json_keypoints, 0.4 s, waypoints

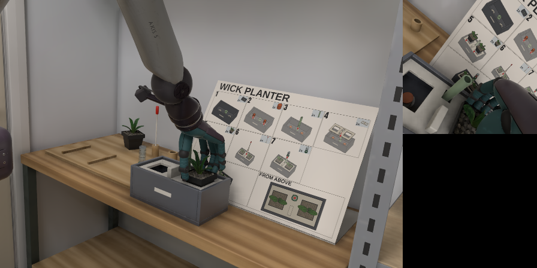R 469 -274 94, 1 0 -100, 97 -25 0, 52, tips 15 13 124, 21 81 125, 4 81 125, -12 81 122, -28 90 109. Base. Camera -313 -588 410, 90 35 -26, 38 -92 7
{"arm": {"points": [467.9, -273.7, 214.0, 433.5, -264.7, 93.8, 503.5, -282.5, 94.1], "thumb": [15.4, 13.4, 124.1], "index": [21.0, 80.5, 125.5], "middle": [3.6, 80.7, 124.9], "ring": [-12.2, 80.7, 121.5], "little": [-27.7, 90.3, 108.9]}, "base": [0.0, 0.0, 0.000]}

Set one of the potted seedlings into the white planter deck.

{"arm": {"points": [468.6, -274.2, 208.0, 440.1, -266.6, 88.0, 496.9, -280.5, 87.9], "thumb": [15.0, 28.3, 122.1], "index": [20.9, 71.7, 124.2], "middle": [3.7, 76.0, 124.1], "ring": [-12.6, 77.5, 121.9], "little": [-27.6, 90.5, 108.9]}, "base": [0.4, 0.2, 0.000]}
